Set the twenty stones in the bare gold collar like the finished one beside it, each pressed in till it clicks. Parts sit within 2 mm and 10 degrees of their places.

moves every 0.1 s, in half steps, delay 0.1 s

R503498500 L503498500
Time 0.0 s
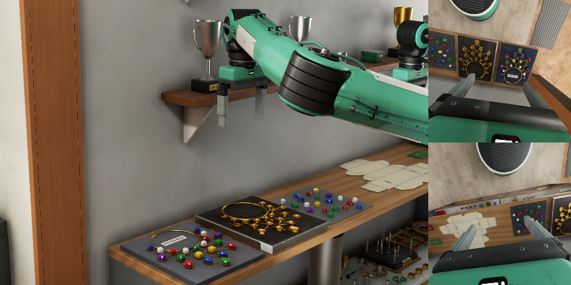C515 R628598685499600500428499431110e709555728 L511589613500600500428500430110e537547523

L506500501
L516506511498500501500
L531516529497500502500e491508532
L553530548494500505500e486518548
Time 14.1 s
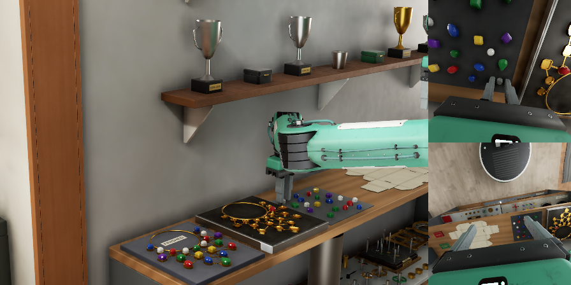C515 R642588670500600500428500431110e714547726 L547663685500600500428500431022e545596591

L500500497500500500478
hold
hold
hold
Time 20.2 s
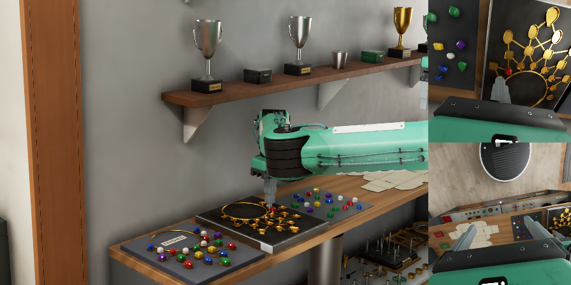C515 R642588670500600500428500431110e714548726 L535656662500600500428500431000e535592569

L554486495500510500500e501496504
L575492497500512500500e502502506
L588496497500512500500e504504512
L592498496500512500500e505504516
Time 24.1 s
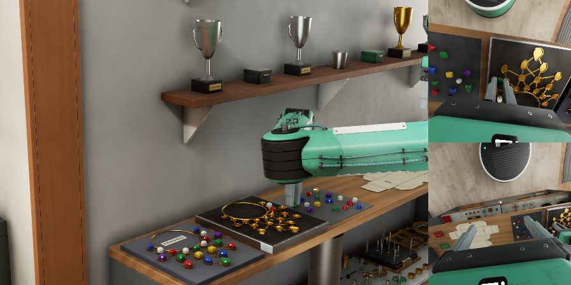C515 R642588670500600500428500431110e714548726 L548653651500600500426501433014e533590559

L492498496500498500500
L499498498
hold
hold
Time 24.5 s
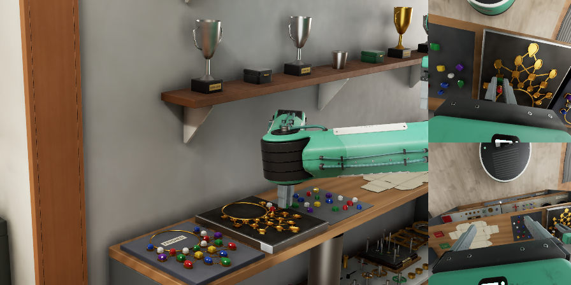C515 R642588670500600500428500431110e714548726 L544653650500600501428500430014e532590557

hold
L503508498
L504516499
L503516500
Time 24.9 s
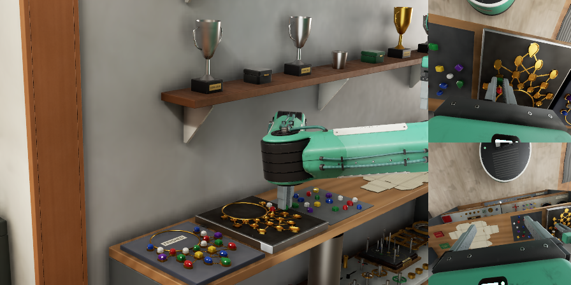C515 R642588670500600500428500431110e714548726 L544655650500600501428500430014e533591557

L502512499
L502508499
L502502499500500500510
L502500499500500500506
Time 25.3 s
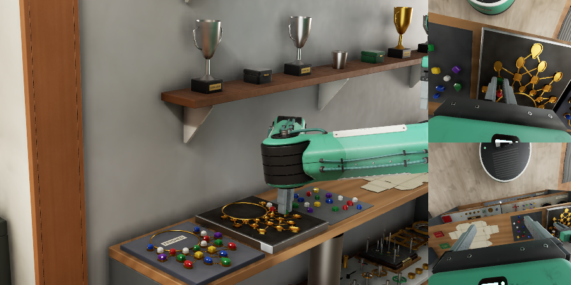C515 R642588670500600500428500431110e714548726 L544657650500600500428500430014e533592557

hold
hold
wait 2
L502494499
L502486499
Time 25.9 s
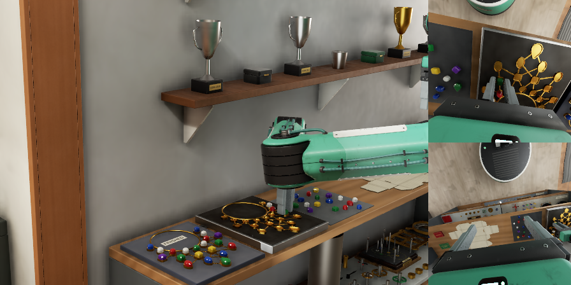C515 R642588670500600500428500431110e714548726 L544658650500600500428500430020e533592557

L502480499
L502484499
hold
hold
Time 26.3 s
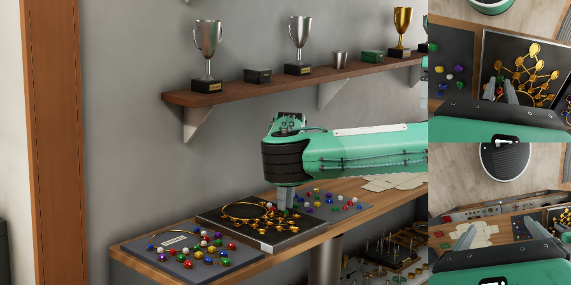C515 R642588670500600500428500431110e714548726 L544655650500600500428500430020e533591557

L502498499500500500480
hold
hold
hold
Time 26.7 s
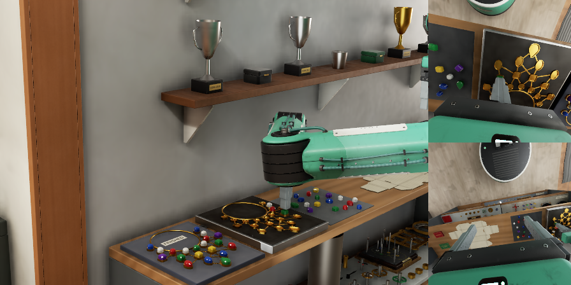C515 R642588670500600500428500431110e714548726 L544655650500600500428500430000e533591557

hold
L502504499
L502508499
L502512499
L499512498
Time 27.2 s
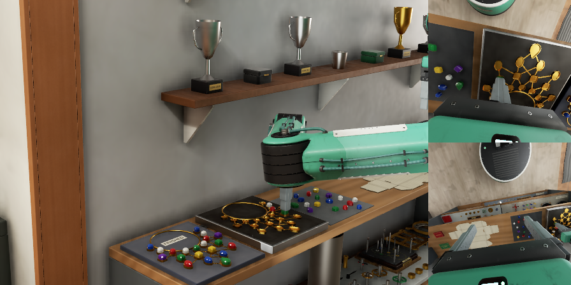C515 R642588670500600500428500431110e714548726 L545656650500600500428500430000e533592557

L499516498
L500520497
L502520499
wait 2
L502510499
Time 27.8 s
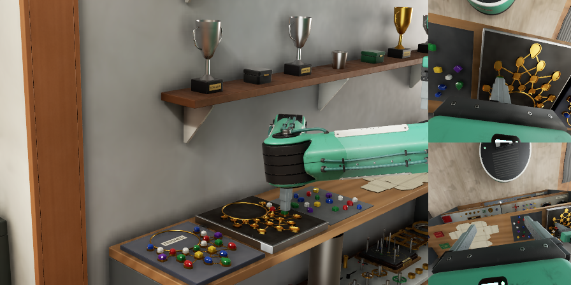C515 R642588670499600500428500431110e714548726 L544656650500600501428500430000e533592557

L502500499
L502490499
L504484502501498502522
L517482522501492502500e503490528
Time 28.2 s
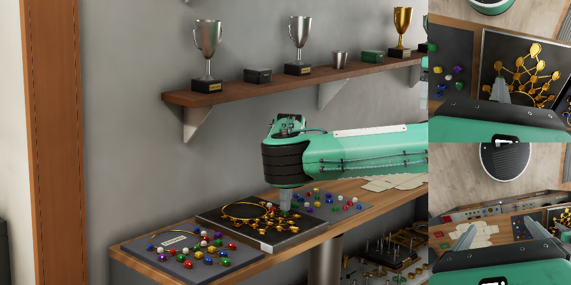C515 R642588670500600500428500431110e714548726 L544656650500600500428500430000e533592557

L533486548500486500500e509494556
L549492569500484500500e516500575
L554498579500484500500
L554504579500482500500
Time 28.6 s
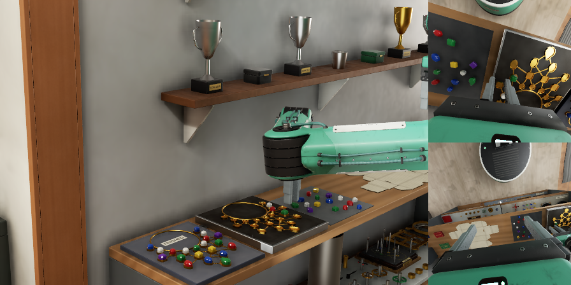C515 R642588670500600500428500431110e714547726 L551653660500600500435500424022e535591568

L551508572500482500500
L539508556501484502500
L529506539501488502500
L516504521502492499500
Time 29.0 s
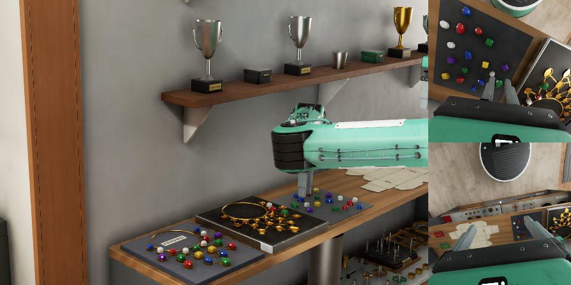C515 R642588670500600500428500431110e714547726 L561655676500600500446500416022e541593584

L505500506
hold
L502498499501500502500
hold
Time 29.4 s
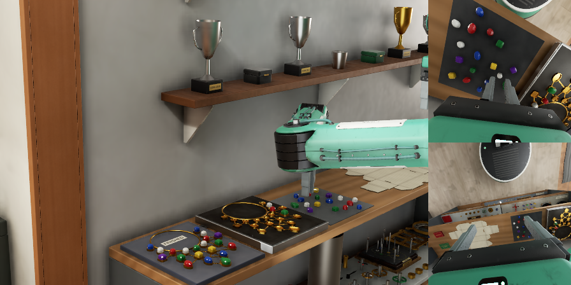C515 R642588670500600500428500431110e714547726 L563655679500600500449500414022e542594587

hold
L500516497
L500532497
L500532497
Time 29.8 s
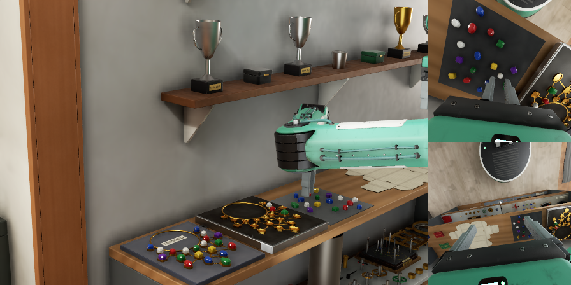C515 R642588670500600500428500431110e714547726 L563657679499600500449500414022e543595587

L500524497e504506505
L500514497
L502506499
hold
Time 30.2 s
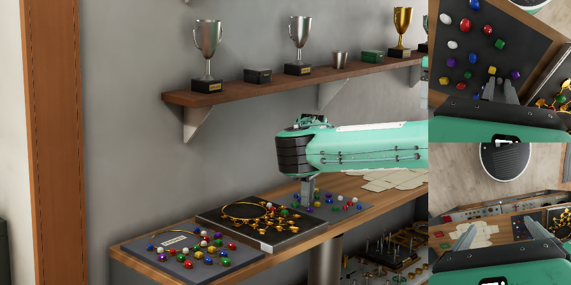C515 R642588670500600500428500431110e714547726 L563663679500600500449500414022e543597588

hold
L500498497500500500478
hold
hold
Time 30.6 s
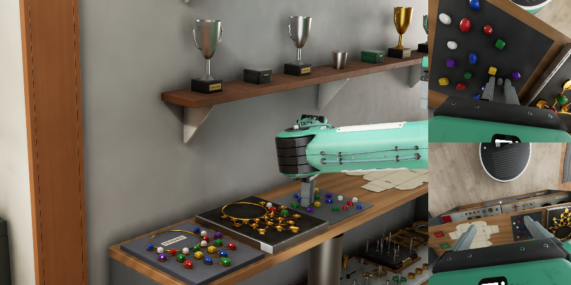C515 R642588670500600500428500431110e714547726 L563663679500600500449500414016e543597588

hold
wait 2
L499484496
L495468494500502500500
L487456482500512500500
